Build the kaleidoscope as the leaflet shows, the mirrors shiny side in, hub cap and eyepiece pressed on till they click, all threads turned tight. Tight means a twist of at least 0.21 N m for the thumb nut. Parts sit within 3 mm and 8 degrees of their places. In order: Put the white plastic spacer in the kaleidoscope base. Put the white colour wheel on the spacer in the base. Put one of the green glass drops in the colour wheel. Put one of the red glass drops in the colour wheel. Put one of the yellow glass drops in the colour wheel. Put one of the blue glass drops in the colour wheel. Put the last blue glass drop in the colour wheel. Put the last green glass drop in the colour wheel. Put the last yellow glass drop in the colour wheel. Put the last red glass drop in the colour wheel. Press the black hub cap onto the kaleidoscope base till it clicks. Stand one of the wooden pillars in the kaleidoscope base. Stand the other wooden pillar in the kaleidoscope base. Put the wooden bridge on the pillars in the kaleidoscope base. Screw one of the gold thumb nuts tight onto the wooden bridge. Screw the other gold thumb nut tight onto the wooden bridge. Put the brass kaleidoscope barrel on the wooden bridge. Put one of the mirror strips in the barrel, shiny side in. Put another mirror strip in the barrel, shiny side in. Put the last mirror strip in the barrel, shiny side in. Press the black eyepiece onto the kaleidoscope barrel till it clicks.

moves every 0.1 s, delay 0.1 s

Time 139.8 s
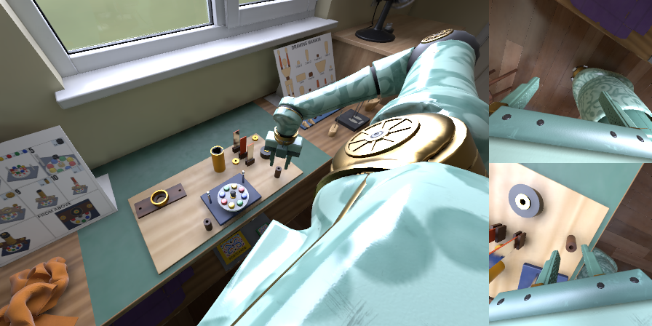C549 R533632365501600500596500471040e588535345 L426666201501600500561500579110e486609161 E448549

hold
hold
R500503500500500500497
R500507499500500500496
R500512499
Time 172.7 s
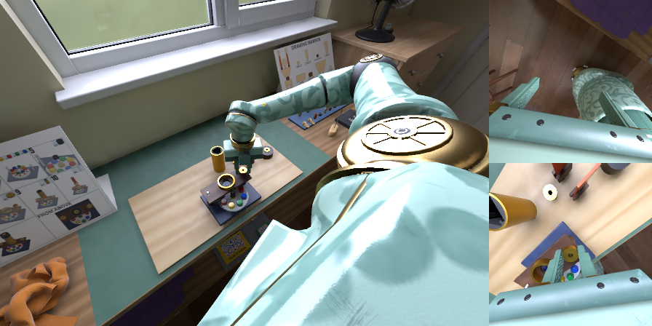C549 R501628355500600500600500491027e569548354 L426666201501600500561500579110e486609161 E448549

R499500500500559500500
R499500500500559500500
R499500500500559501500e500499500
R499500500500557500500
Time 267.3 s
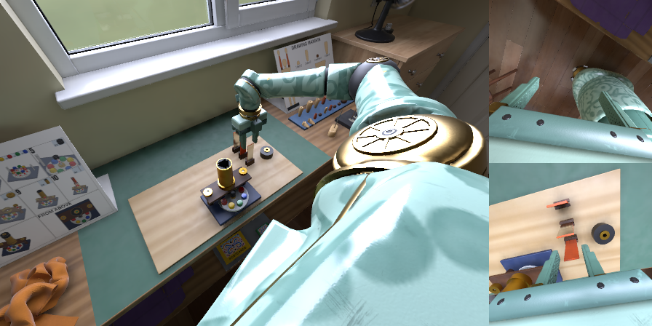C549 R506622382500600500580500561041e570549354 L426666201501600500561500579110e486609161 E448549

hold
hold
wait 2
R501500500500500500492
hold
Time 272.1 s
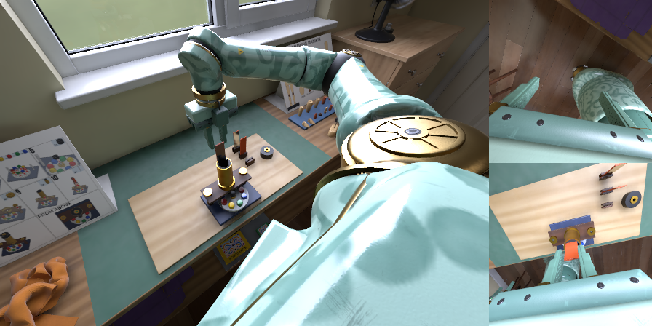C549 R484592350501600498580500560027e554547359 L426666201501600500561500579110e486609161 E448549

R501525499500500500500
R500522499
R500518500
R500512500
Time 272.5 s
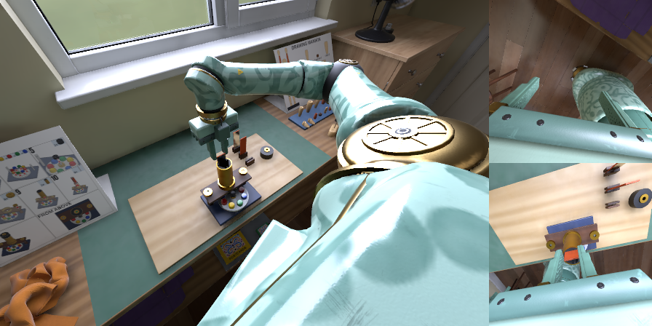C549 R484603349502600498580500561027e555552358 L426666201501600500561500579110e486609161 E448549

R500507500
hold
hold
R500500499500500500510
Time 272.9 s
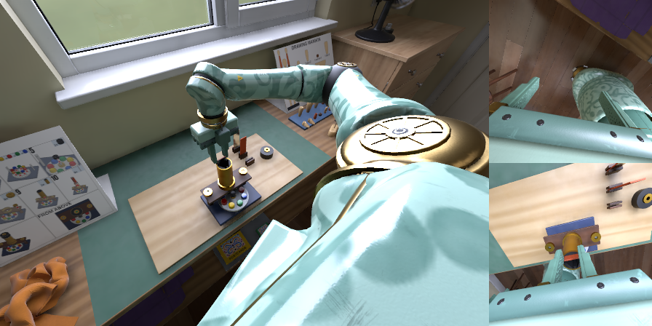C549 R484605350501600498580500561027e555553358 L426666201501600500561500579110e486609161 E448549

R500500499500500500507
hold
hold
hold
hold
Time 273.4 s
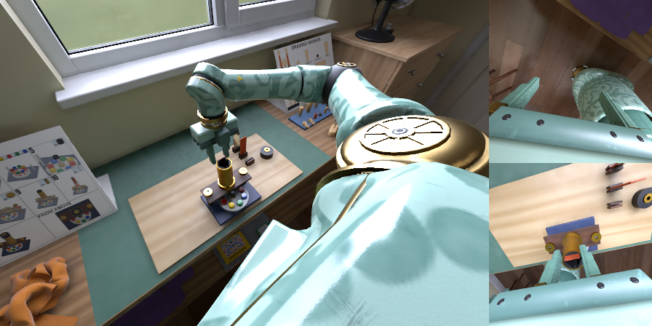C549 R484605349501600498580500561034e555553358 L426666201501600500561500579110e486609161 E448549

R500495500
R501490500
R502484504
R505482510500500500504
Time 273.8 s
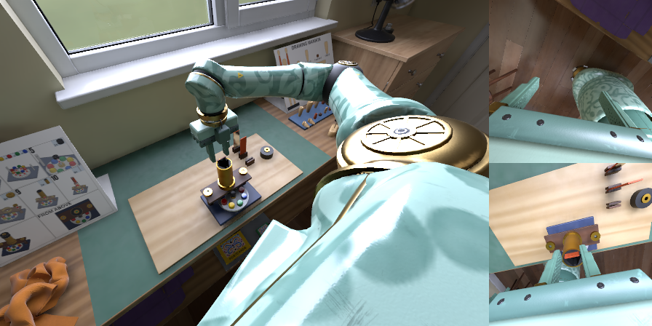C549 R484602350501600498580500561034e555552358 L426666201501600500561500579110e486609161 E448549

R510488521
R516497532500500500504
R520507541
R522515545501500500500
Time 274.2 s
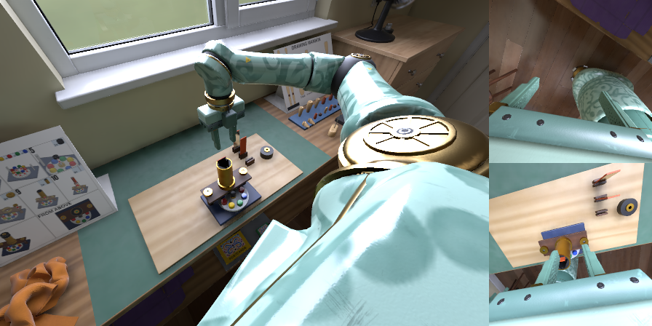C549 R489598360501600498579500561042e560549357 L426666201501600500561500579110e486609161 E448549

R522525546
R522532546501500501500
R520533541501500501500
R517529534
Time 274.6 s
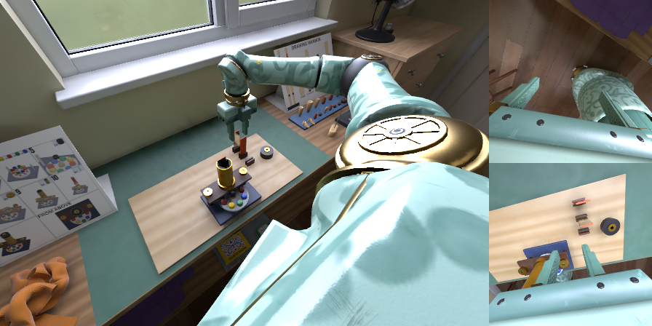C549 R499611381500600498580501561042e566549355 L426666201501600500561500579110e486609161 E448549

R511519522
R505510511
hold
R500501500501500500500
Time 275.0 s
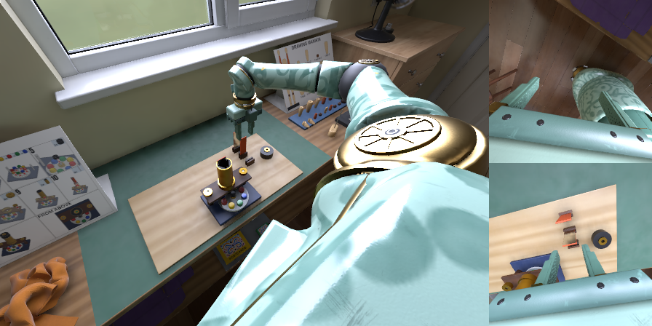C549 R502617388500600499580500561042e566550355 L426666201501600500561500579110e486609161 E448549

hold
hold
R500502500
R500505500
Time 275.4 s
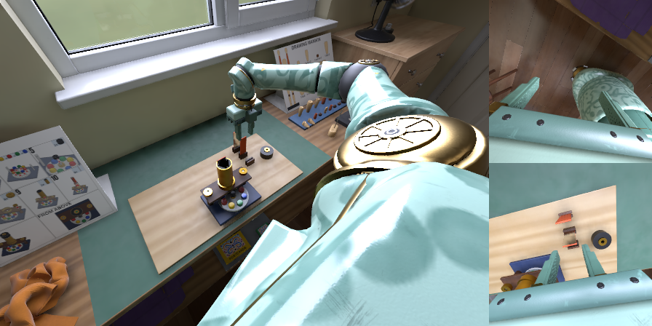C549 R502617388500600500580500561042e566551355 L426666201501600500561500579110e486609161 E448549

R500509500
R500511500
R500510500
R500507499
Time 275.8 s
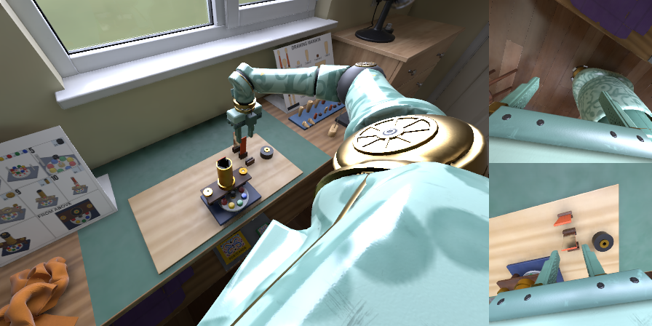C549 R502621388500600499580500560042e565552355 L426666201501600500561500579110e486609161 E448549

hold
hold
hold
R501499500500500500480
hold
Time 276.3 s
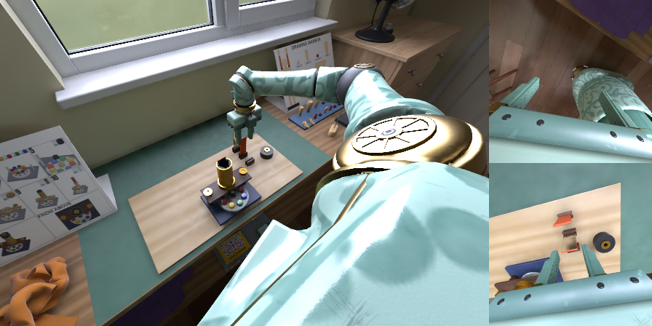C549 R503622388500600499580500561030e565552355 L426666201501600500561500579110e486609161 E448549

R500500500
hold
hold
R500500500500500500492
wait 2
R500497500
R500492500
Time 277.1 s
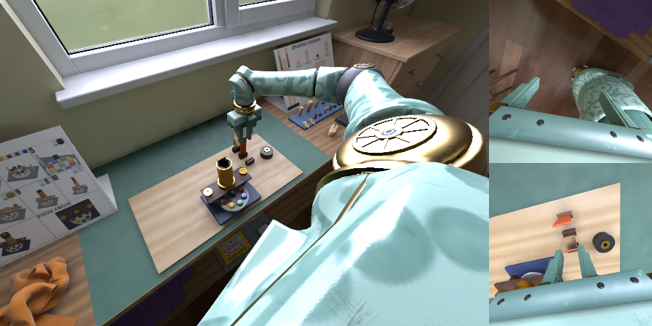C549 R503622388501600499580500561027e565553355 L426666201501600500561500579110e486609161 E448549

R500482500
R500473499
R500465499
R500462497500502500500
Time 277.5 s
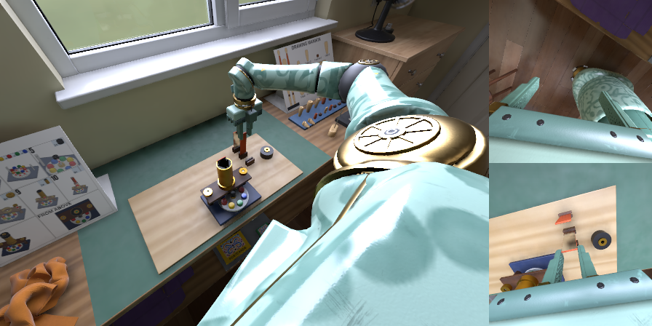C549 R502615388500600500580500561027e566550355 L426666201501600500561500579110e486609161 E448549

R497462490500506500500
R493461481500511499500
R490461470499518499500
R487462462499524500500
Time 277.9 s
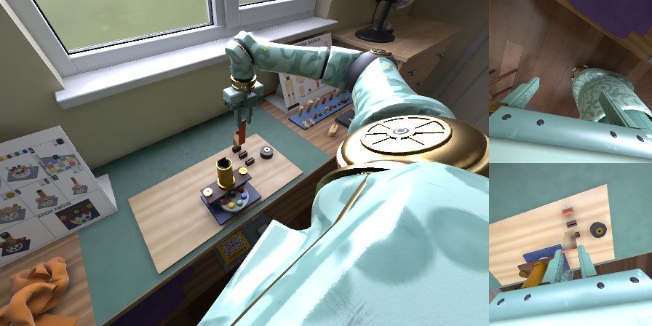C549 R501599384500600500585500553027e567545355 L426666201501600500561500579110e486609161 E448549

R484462456499528500500
R483462453498529500500
R483464453498529500500
R483468453498529500500
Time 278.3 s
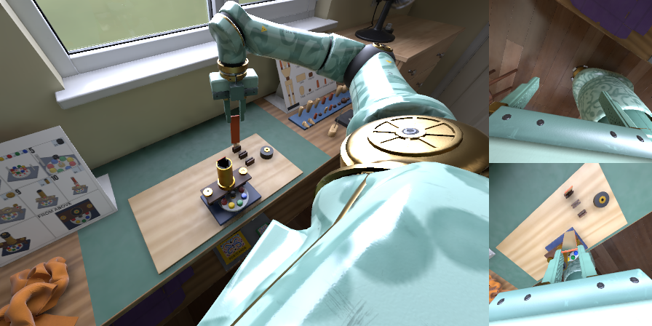C549 R495583366500600500598500518027e565543357 L426666201501600500561500579110e486609161 E448549

R484478454498529499500
R485489457498527500500e476500505
R487501465499521500500e482501503
R491508475499515500500e488503502
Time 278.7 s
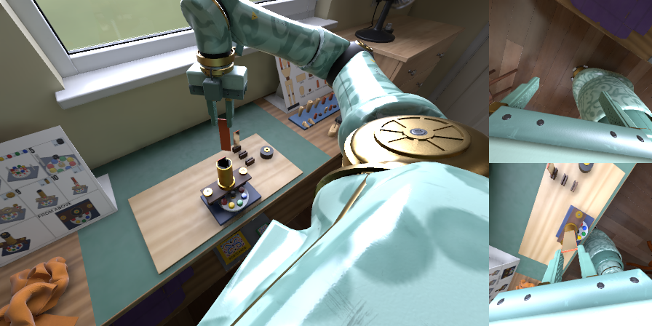C549 R488573347500600498597500476027e555543359 L426666201501600500561500579110e486609161 E448549

R495510486499509500500e494505501
R498508494499504500500
R499504498
hold
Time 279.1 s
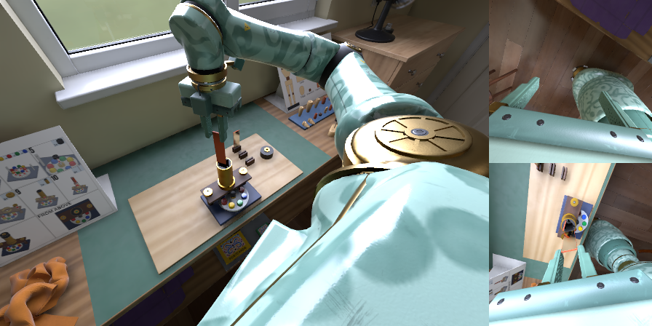C549 R486576340500600498592499462027e552545359 L426666201501600500561500579110e486609161 E448549

hold
hold
R500500500
R501502500
R501504501
